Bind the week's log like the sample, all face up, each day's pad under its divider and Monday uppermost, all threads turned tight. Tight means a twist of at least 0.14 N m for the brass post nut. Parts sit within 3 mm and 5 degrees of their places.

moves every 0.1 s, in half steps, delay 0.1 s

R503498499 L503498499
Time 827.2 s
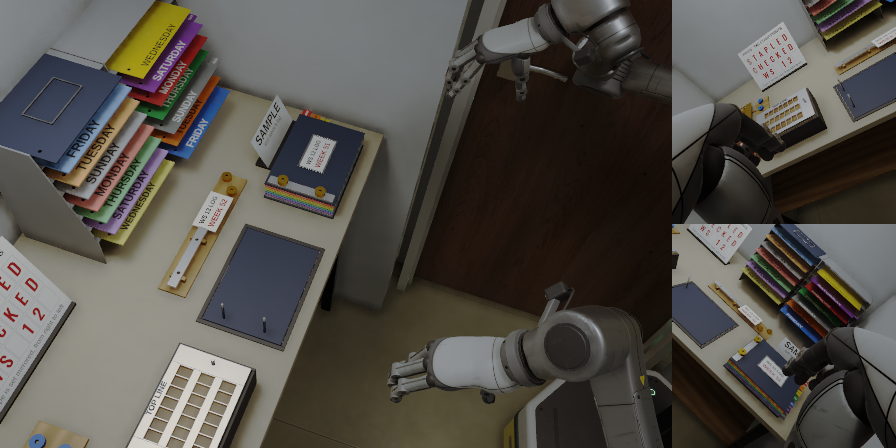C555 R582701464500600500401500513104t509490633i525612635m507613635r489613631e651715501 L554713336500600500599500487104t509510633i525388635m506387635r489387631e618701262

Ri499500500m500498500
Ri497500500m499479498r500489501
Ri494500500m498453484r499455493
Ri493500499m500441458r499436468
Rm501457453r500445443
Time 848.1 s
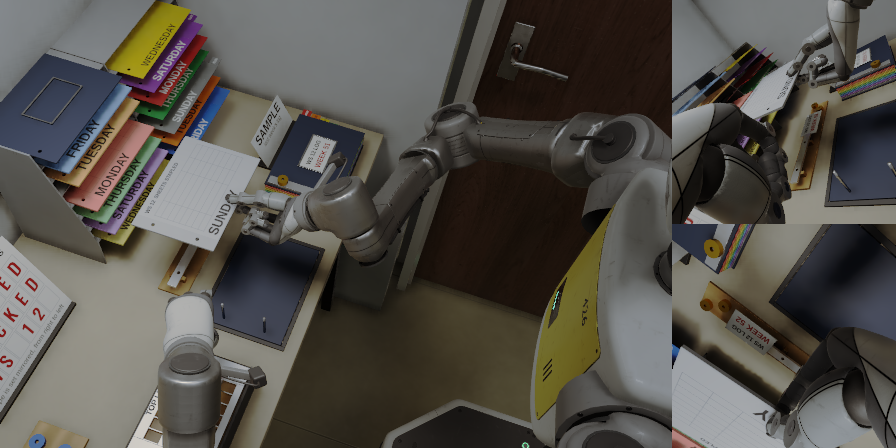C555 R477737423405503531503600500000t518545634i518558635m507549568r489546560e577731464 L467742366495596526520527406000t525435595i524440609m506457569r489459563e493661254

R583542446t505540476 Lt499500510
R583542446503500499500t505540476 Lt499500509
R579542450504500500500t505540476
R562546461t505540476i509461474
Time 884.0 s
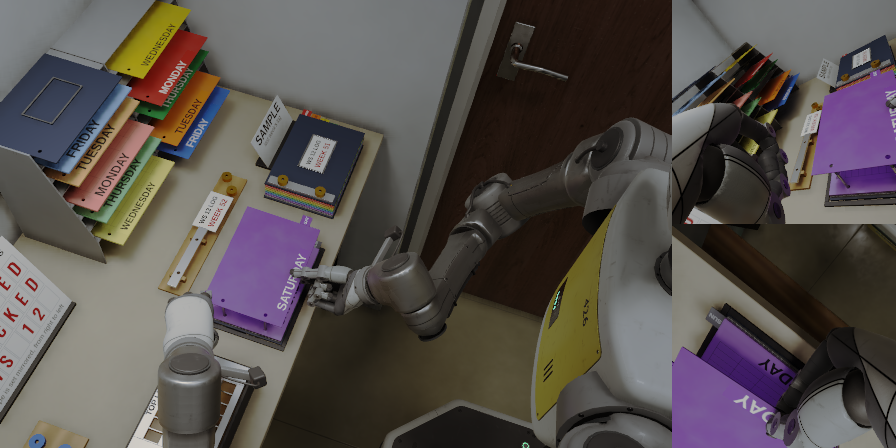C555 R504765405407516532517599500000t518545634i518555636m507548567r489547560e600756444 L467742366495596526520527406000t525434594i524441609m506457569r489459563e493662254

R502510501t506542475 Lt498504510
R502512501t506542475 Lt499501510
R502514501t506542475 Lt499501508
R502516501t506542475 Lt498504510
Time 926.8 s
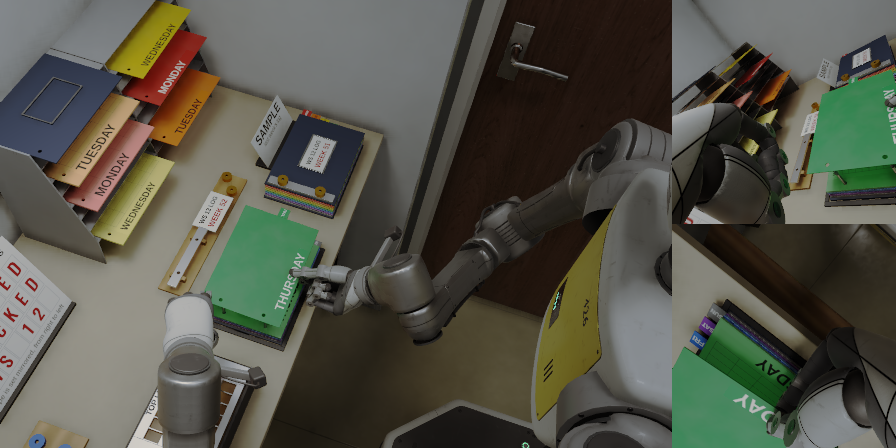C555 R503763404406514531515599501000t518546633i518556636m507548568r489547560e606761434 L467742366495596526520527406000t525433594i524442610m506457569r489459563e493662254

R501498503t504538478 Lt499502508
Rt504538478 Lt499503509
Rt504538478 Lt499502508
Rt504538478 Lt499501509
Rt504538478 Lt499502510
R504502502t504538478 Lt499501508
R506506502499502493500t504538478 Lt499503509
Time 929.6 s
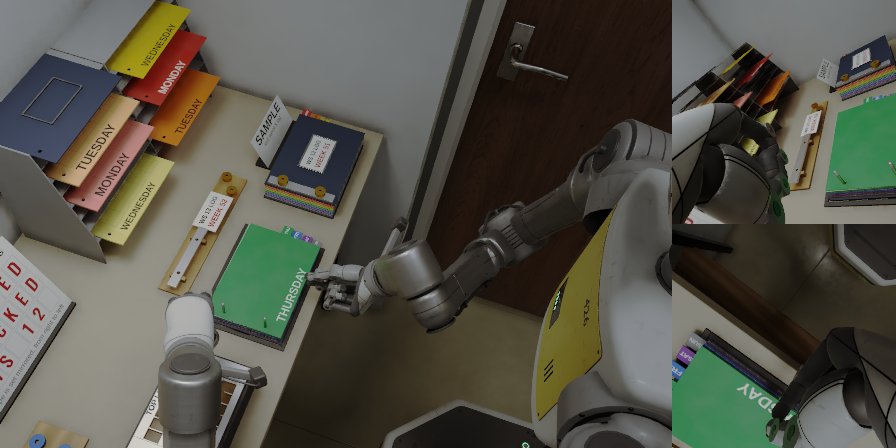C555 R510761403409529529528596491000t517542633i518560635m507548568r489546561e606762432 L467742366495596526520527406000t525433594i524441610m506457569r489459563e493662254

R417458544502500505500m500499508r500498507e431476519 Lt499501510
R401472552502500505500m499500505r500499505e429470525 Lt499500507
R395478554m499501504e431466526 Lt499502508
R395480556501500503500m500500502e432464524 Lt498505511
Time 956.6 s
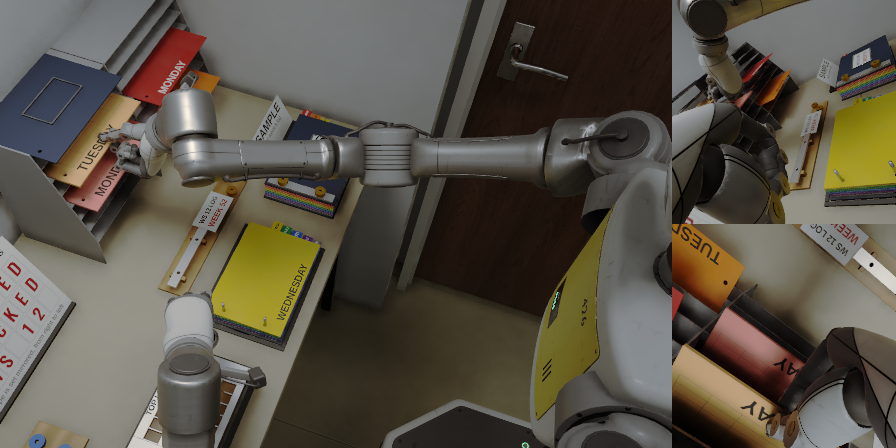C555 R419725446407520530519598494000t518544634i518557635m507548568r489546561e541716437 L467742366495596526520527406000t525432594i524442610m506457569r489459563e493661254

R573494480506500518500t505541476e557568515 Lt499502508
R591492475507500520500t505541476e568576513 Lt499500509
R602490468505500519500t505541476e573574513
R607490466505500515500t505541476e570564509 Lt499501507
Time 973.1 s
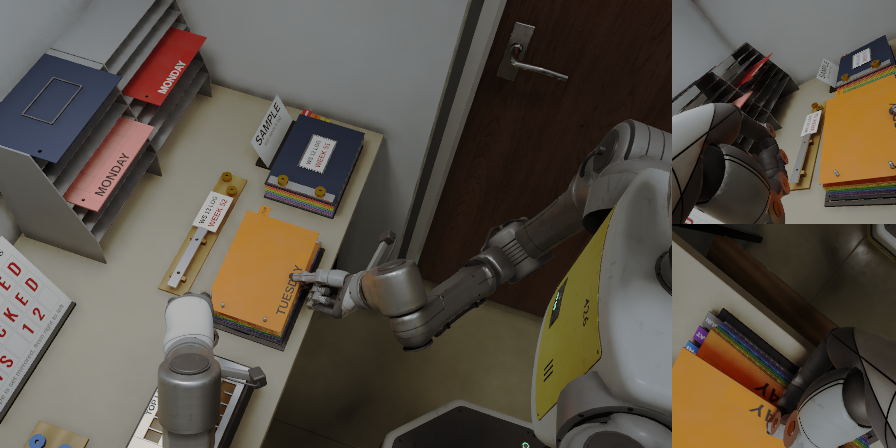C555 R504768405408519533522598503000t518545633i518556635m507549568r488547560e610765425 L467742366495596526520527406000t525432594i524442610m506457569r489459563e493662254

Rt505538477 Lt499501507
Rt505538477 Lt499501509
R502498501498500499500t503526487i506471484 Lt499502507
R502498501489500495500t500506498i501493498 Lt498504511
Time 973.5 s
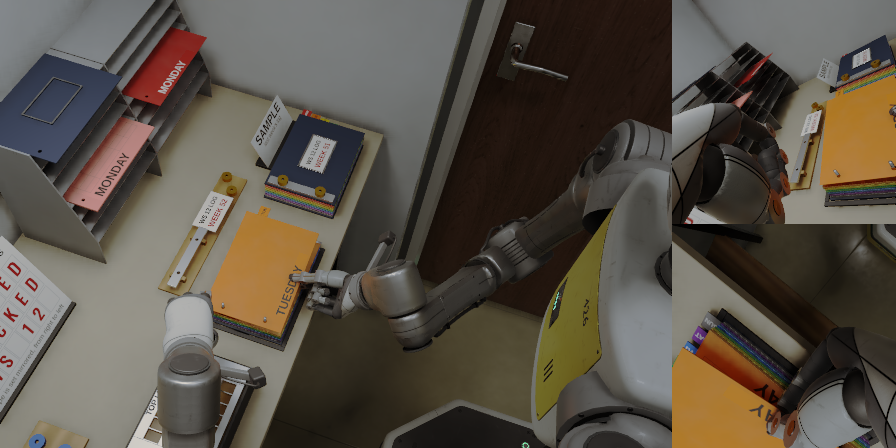C555 R503768405408520533522598503000t518545633i518556635m507549568r488547560e610765425 L467742366495596526520527406000t525432594i524441610m506457569r489459563e493662254

R504496500482500491500t500499500i500501500
R513498499483500489500i500501500 Lt499500507
R522496494485498489500i500501499 Lt499500509
R534490492492500492500t500500499 Lt499501508
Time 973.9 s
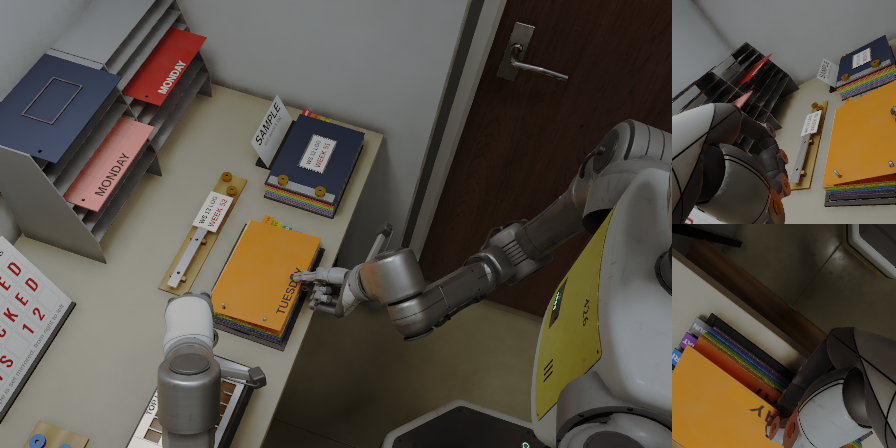C555 R505768404409530529529595492000t517543634i518558635m507549568r488547560e610765423 L467742366495596526520527406000t525433594i524441610m506457569r489459563e493662254

R536474491t500498499i500502499 Lt499502510
R521440496501500507500i500502500e490500492
R495418507504500512500t500498501i500503501m500498503r500498504e464496498
R455428525504500510500t499498501i499503501m500499504r501497507e436488508
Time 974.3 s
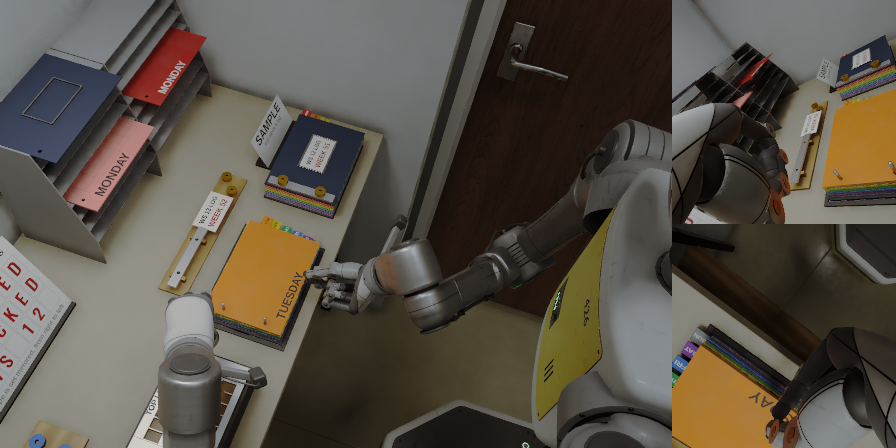C555 R510760403409529529527596491000t517541633i518560635m507549568r488547560e610765422 L467742366495596526520527406000t525432594i524441610m506457569r489459563e493662254

R421448539503500508500m500499508r501497507e421480517
R400464548t500499501m500500505r500499506e417474522
R394470552500500504500m500500502r500500504e416468526
R394472553m500499504r500500503e418464527
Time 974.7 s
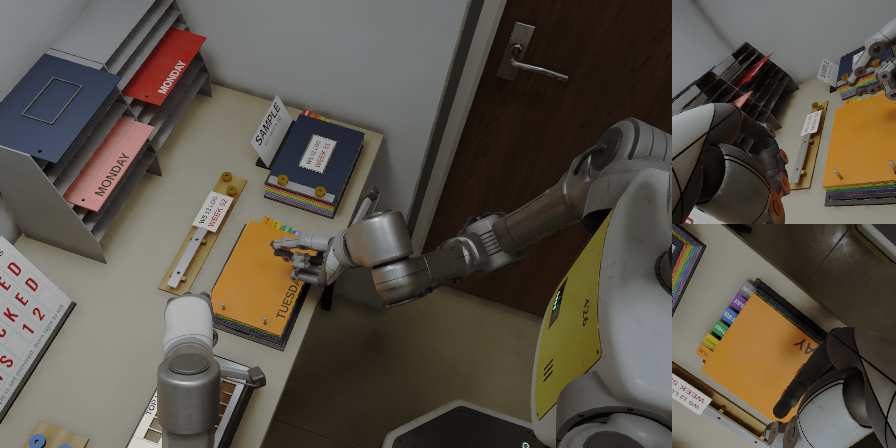C555 R489749413407524530523597493000t517539634i517562636m507547575r489544569e591760427 L467742366495596526520527406000t525432594i524441610m506457569r489459563e492662254

R394472553501500503500r500500502e420460525
R393472555501500503500m500499504e423456524
R393474555500500504500m500500502e425454523
R395476554m500501502e429452520
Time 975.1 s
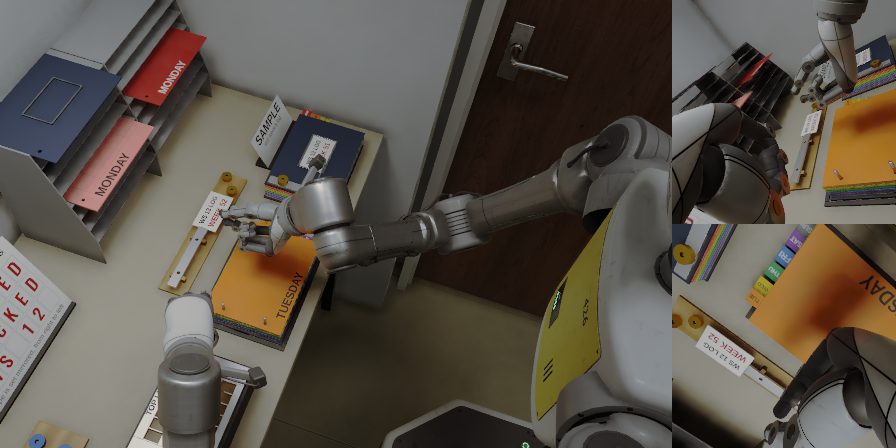C555 R469744423407522530521598494000t517539635i517562636m507546579r489544571e579753430 L467742366495596526520527406000t525432594i524441610m506457569r489459563e493661254

R401478552501500503500e432450517 Lt499504509
R404482549501500503500e436448515 Lt499501507
R409488547e439448512
R416492545e445448508 Lt498504510
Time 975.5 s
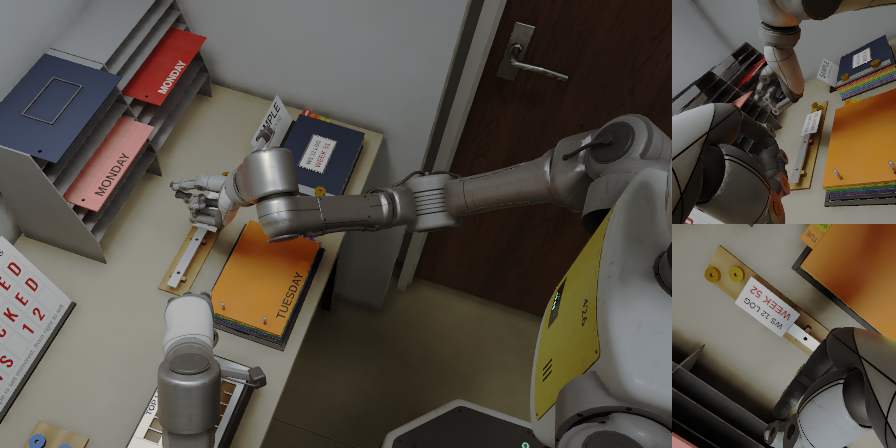C555 R448740433407521530520598494000t517539635i517562636m507547580r489544571e564743434 L467742366495596526520527406000t525432594i524442610m506457569r489459563e493661254

R425496540e449452503 Lt499501508
R442498530 Lt499502508
R460498523 Lt499502510
R482496512 Lt499501507
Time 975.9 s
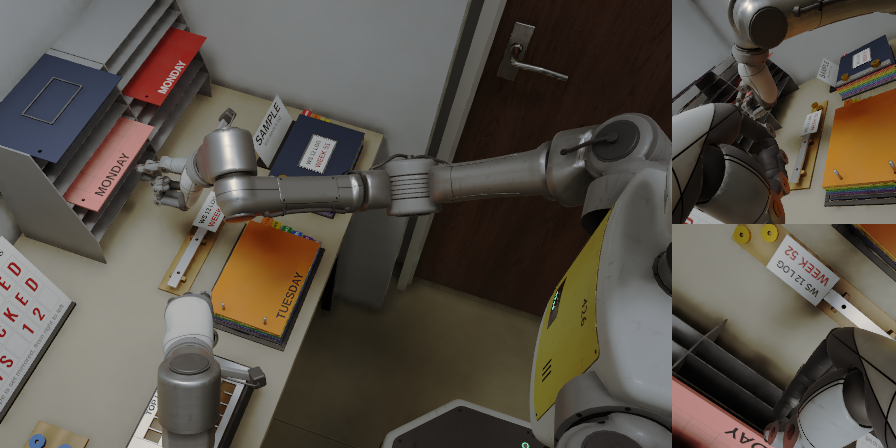C555 R432739441407520530519598494000t517539635i517562636m507547580r489544571e552732435 L467742366495596526520527406000t525432594i524442610m506457569r489459563e493661254

Lt499501509
Lt499503510
R504500502 Lt498505510
Lt499502509
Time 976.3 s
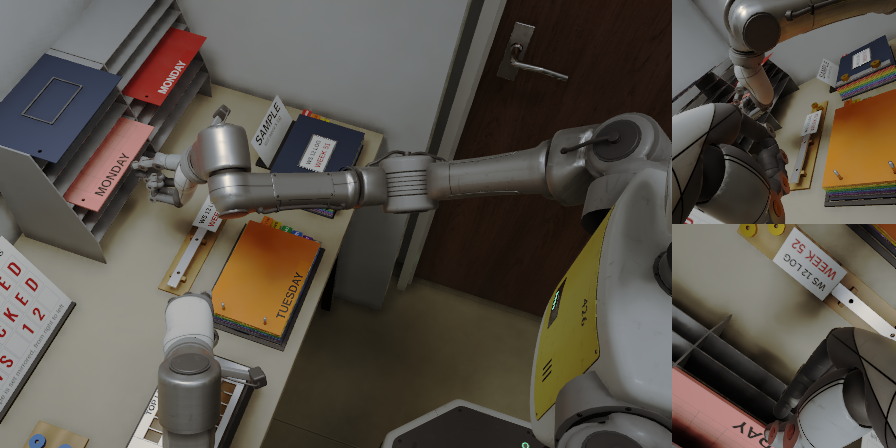C555 R431739442407520530519598494000t517539635i517562636m507547580r489544571e552731435 L467742366495596526520527406000t525432594i524442610m506457569r489459563e493661254

Lt499503510
Lt499501509
R504500502 Lt499503510
Lt498505510
Lt499501509
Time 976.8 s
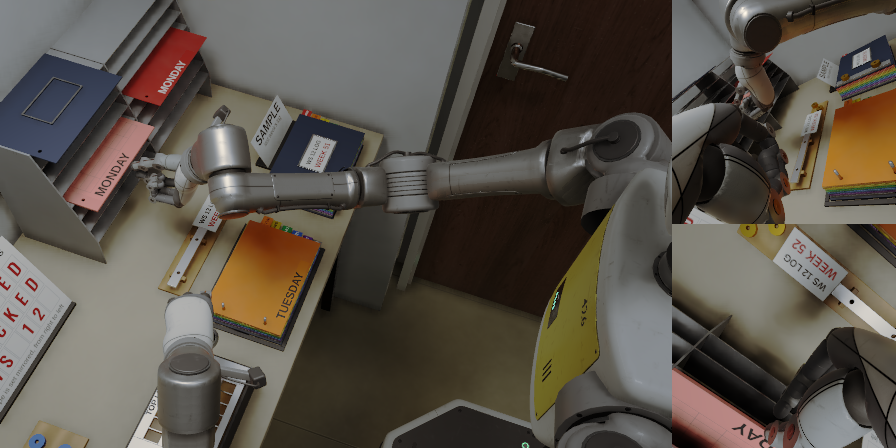C555 R431740442407520530519598494000t517539635i517562636m507547580r489544571e552732435 L467742366495596526520527406000t525432594i524441610m506457569r489459563e493661254

hold
Lt499501507
R495498502 Lt499502507
R485500505 Lt499502510
R480500507 Lt499502510
R484500508
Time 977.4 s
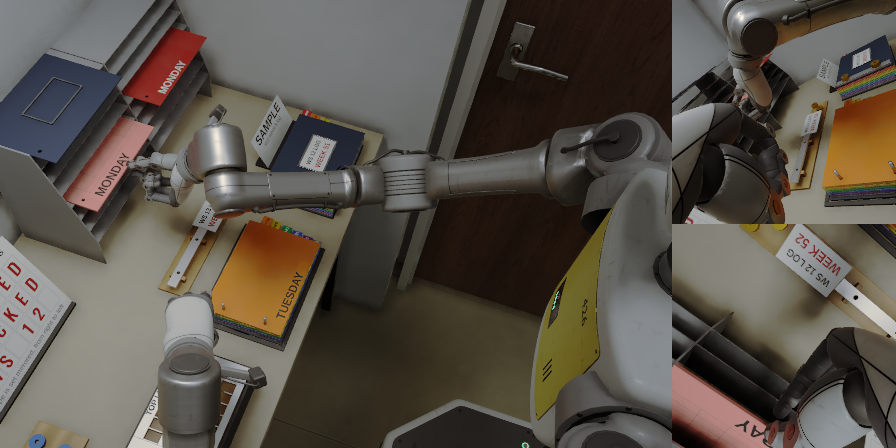C555 R428740443407520530519598494000t517539635i517562636m507547580r489544571e550730435 L467742366495596526520527406000t525432595i524441610m506457569r489459563e493661254

R484498507
R487496505
R487498505
R490498504
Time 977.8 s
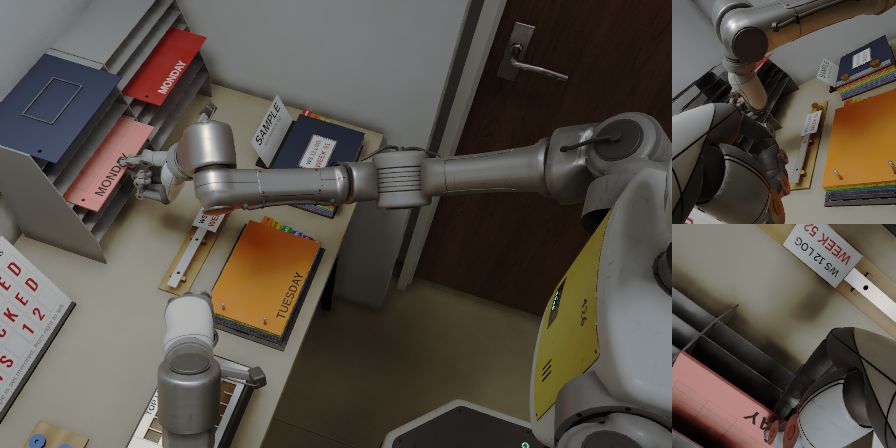C555 R425740444407520530519598494000t517539635i517562636m507547580r489544571e548727434 L467742366495596526520527406000t525432595i524441610m506457569r489459563e493661254

R495496502
R499498502
hold
hold
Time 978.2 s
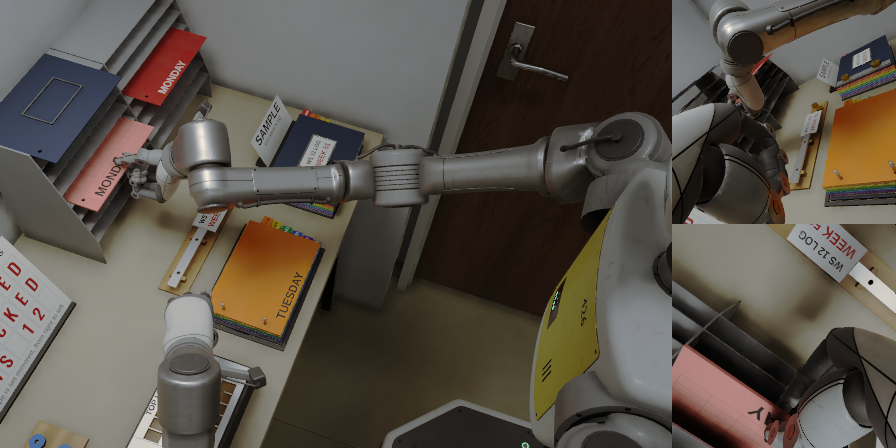C555 R423740444407520530519598494000t517539635i517562636m507547580r489544571e547726434 L467742366495596526520527406000t525432595i524441610m506457569r489459563e493661254

hold
Lt499501506
Lt499502507
R504496500
Lt499502507
Lt498505510
R504498502500502500500 Lt499501508
Lt499502508
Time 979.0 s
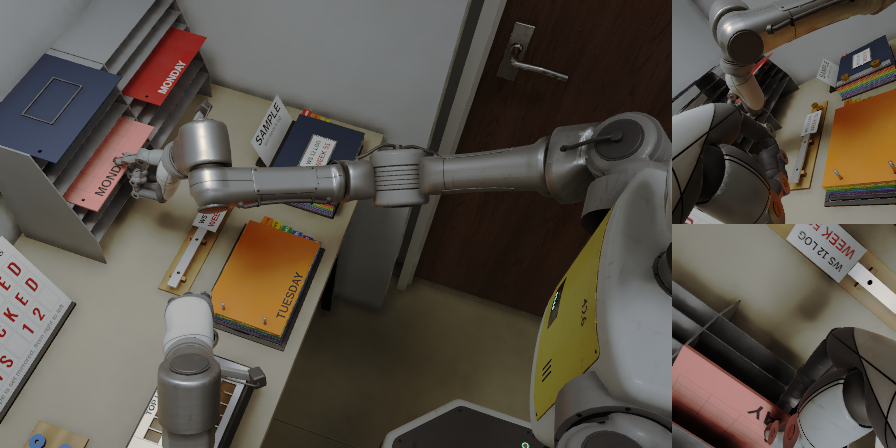C555 R423740444407520530519598494000t517539635i517562636m507547580r489544571e547726434 L467742366495596526520527406000t525433594i524442610m506457569r489459563e493661254

Rt500503500i500498500 Lt499500509
Rt501505500i501495500 Lt499502508
Rt501505500 Lt498504510
Rt501505499i501495499 Lt499502508
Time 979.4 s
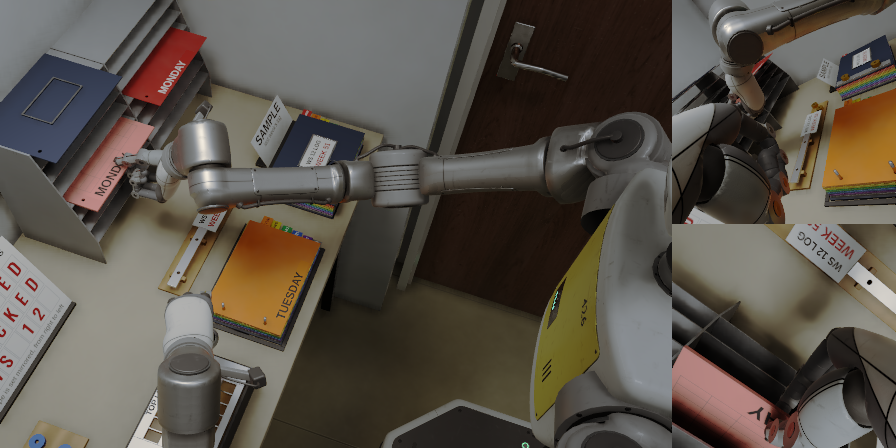C555 R424740444407520531519598494000t517542635i517560636m507547580r489544571e547726434 L467742366495596526520527406000t525432594i524442610m506457569r489459563e493661254

Rt502519492i503481491m500500498r500500498 Lt498504510
Rt504534482i507466481m500500496r500500497 Lt499501508
Rt506542474i510459472r500500497 Lt498504510
Rt505541475i509460473m500500497r500500497 Lt499501508
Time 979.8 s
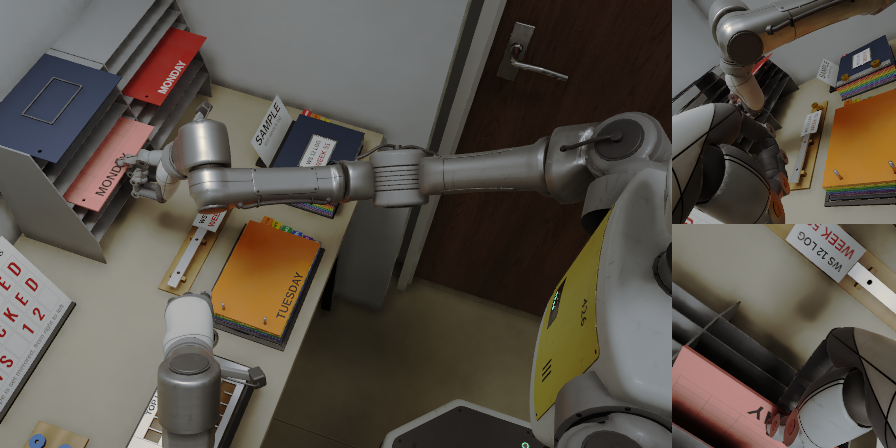C555 R423740444407520531519598494000t518545634i518558635m507547577r489544568e547726434 L467742366495596526520527406000t525433594i524442610m506457569r489459563e493661254

Rt505540476i509459473m500500497r500500497 Lt499502508
Rt505539476m500500497r500500497
Rt505539477m500500497r500501497 Lt499502510
R507498499t505539477m500500497r500501497 Lt498504510
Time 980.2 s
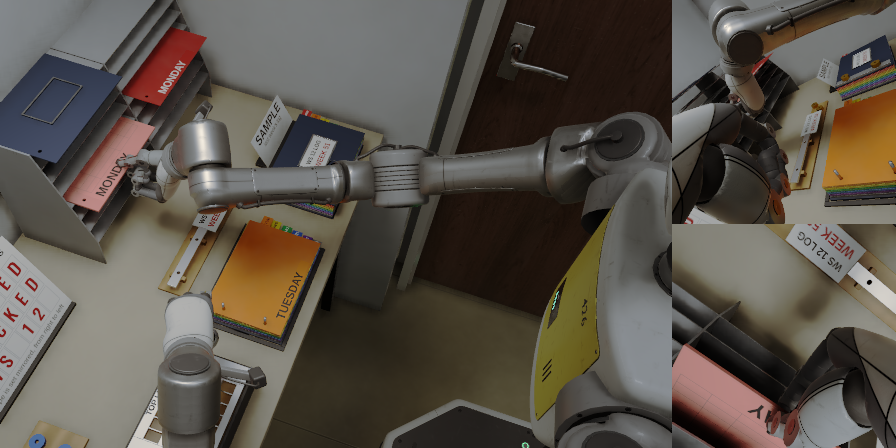C555 R424740444407520531519598494000t518546633i518559635m507547574r489544565e547726434 L467742366495596526520527406000t525433594i524442610m506457569r489459563e493661254

R522500494500500504500t505539477m500500497r500501497 Lt498504511
R543500490502498510500t505539477m500500497r500501497
R569496481506498518500t505539477m500500497e562562506
R589494474506500522500t505539477m500501497r500501498e578574504
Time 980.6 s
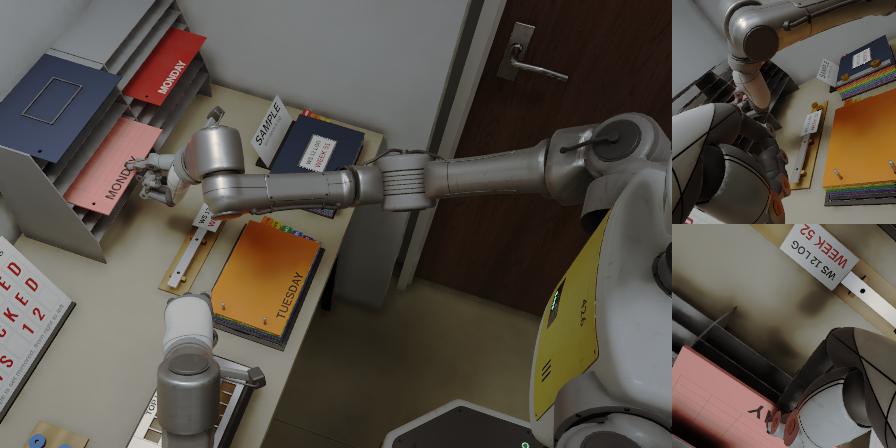C555 R431739442406514530513599496000t518546633i518559635m507548570r489545561e555734435 L467742366495596526520527406000t525433594i524442610m506457569r489459563e493661253

R601492470505500519500t505539477r500501499e583572504
R606492468505500515500t505539477e581562503 Lt499500509
R606492468t505539477e576552499
R605496466t505539477e570546494 Lt499502510
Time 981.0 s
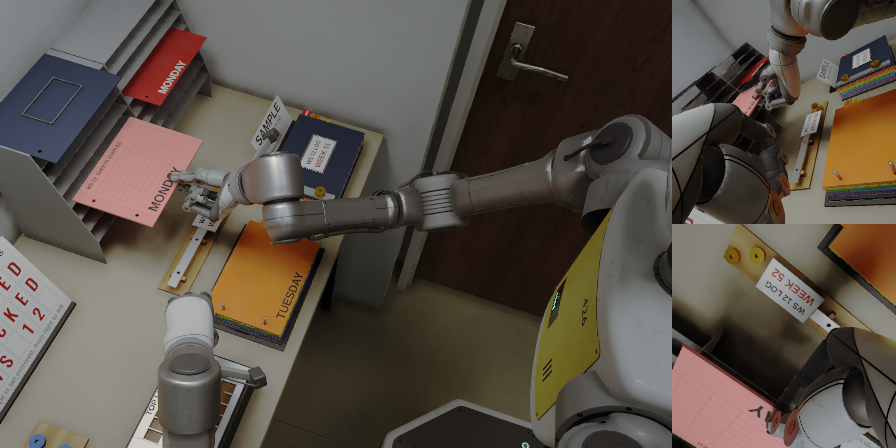C555 R453738435405504530504600499000t518546633i518559635m507549568r489546560e572748436 L467742366495596526520527406000t525432594i524442610m506457569r489459563e493661254

R604504458t505539477e567542489
R599512454504502502500t505539477e568540483
R595520448t505539477e568538476
R595526444504500502500t505539477e569536474
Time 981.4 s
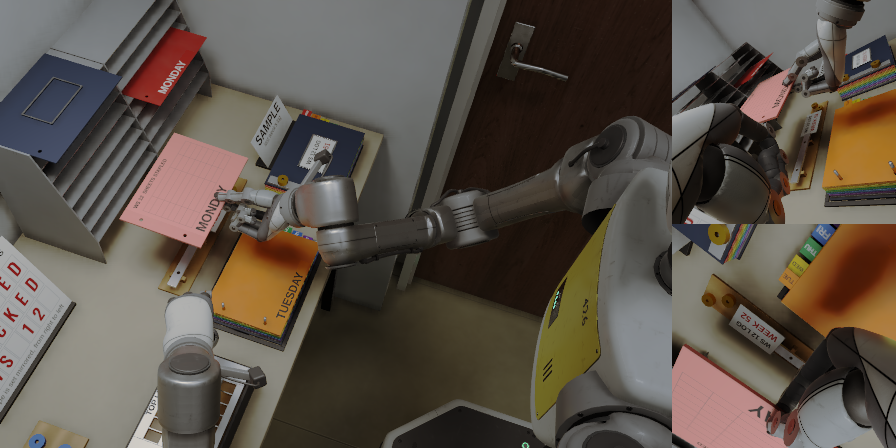C555 R471740427405503531503600500000t518546633i518559635m507549568r489546560e583754434 L467742366495596526520527406000t525432594i524442610m506457569r489459563e493661254

R593528443t505539477e570534473
R593530443504500500500t505539477e571530469
R591532442t505539477 Lt499504509
R586534445503500499500t505539477 Lt499501507
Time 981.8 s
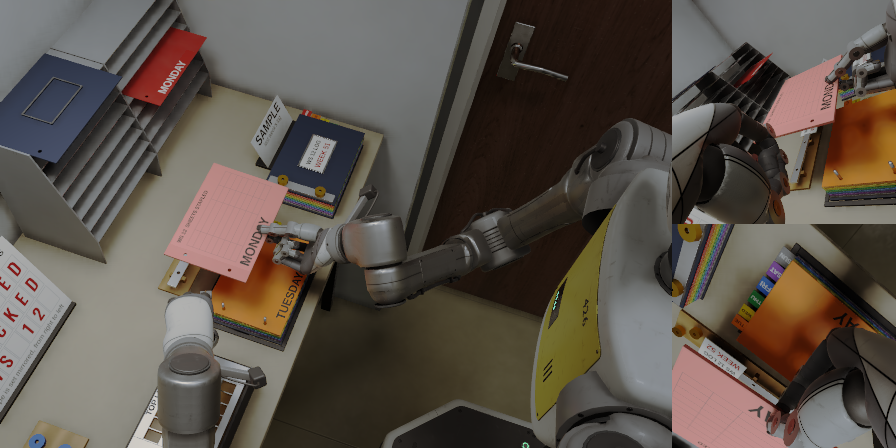C555 R493747413405503531504600502000t518546633i518559635m507549568r489546560e603763426 L467742366495596526520527406000t525432594i524442610m506457569r489459563e493661254

R568538457t505539477
R547540470502500501500t505539477 Lt498504510
R528546484t505539477i509458472 Lt499501508
R514544493502500501500t504539477 Lt499502508
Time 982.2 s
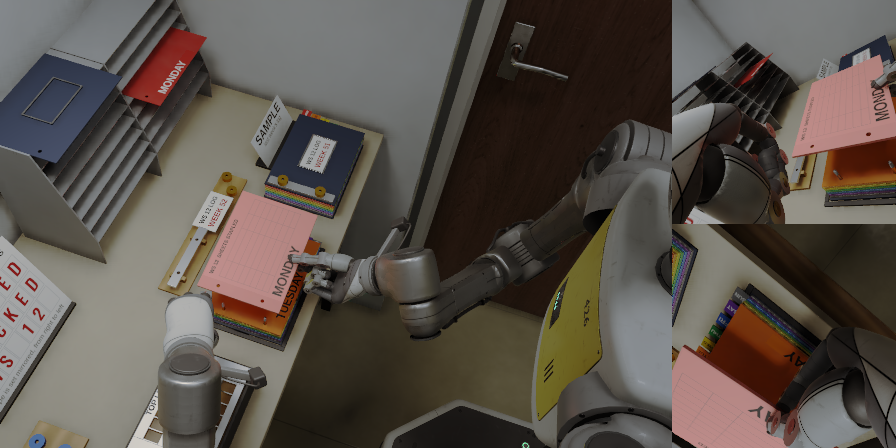C555 R503756406405503531504600504000t518546633i518559635m507549568r489546560e614765424 L467742366495596526520527406000t525432594i524442610m506457569r489459563e493662254

R505540498t504539477e522502498 Lt499502510
R503530499t504539477e516502498 Lt499501507
R504516502t504539477 Lt499501509
R504504502t504539477 Lt499503510
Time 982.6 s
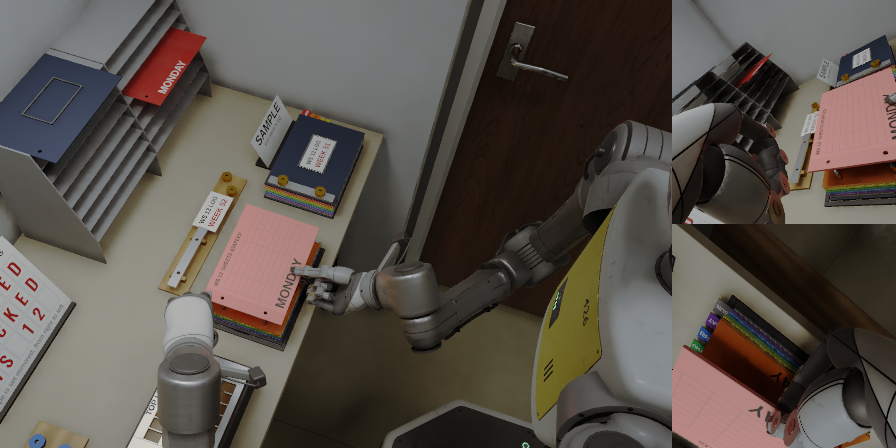C555 R504763405405503531504600504000t518546633i518559635m507549568r489546560e618766423 L467742366495596526520527406000t525432594i524442610m506457569r489459563e492662254

Rt504539477 Lt498505510
Rt504539477 Lt499502509
R503498499501500498500t504539477 Lt499503510
R501498498508502492500t504539477 Lt499501509
